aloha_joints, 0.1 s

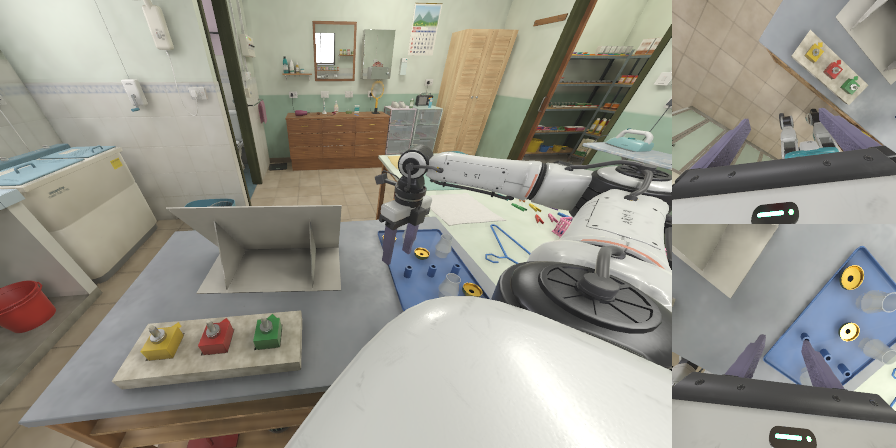R joints 84 107 -85 111 -88 89 22, 281 -539 117, 0 1 -100, -31 -95 -1, 68. L joints 141 23 -111 83 -45 98 -126, 426 112 391, 0 0 -100, 0 -100 0, 128. Torso joints 368. Base. Head -52 34. Camera 125 -69 535, 51 -65 -57, -78 -62 0
[2.453, 0.396, -1.941, 1.443, -0.784, 1.709, -2.193, 1.00, 1.463, 1.860, -1.480, 1.933, -1.538, 1.550, 0.389, 0.53, 0.368, 0.000, 0.000, 0.000, -0.901, 0.601]

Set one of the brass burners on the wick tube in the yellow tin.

[2.453, 0.395, -1.941, 1.442, -0.785, 1.709, -2.194, 1.00, 1.434, 1.880, -1.485, 1.786, -1.539, 1.518, 0.156, 0.53, 0.368, 0.000, 0.000, 0.000, -0.899, 0.601]
